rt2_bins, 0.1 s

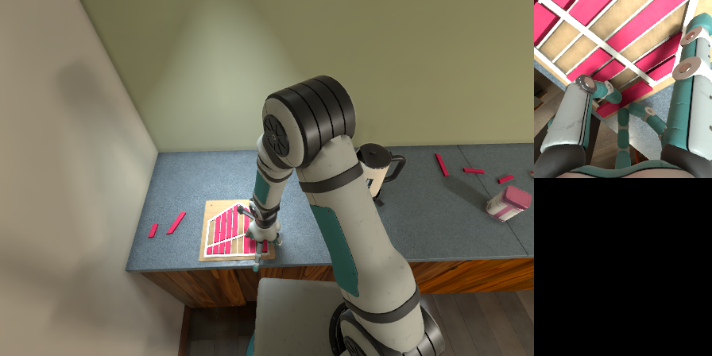R 376 219 32, 2 0 -100, 10 -99 0, 17, tips 0 -17 133, 109 -35 133, 9 14 133, -9 14 133, -109 -35 133. Base. Camera 14 193 905, 59 3 -81, 6 -100 0

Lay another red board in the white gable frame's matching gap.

0 128 128 128 128 128 128 231 128 128 128 128 128 128 128 128 128 128 128 128 128 128 128 128 128 128
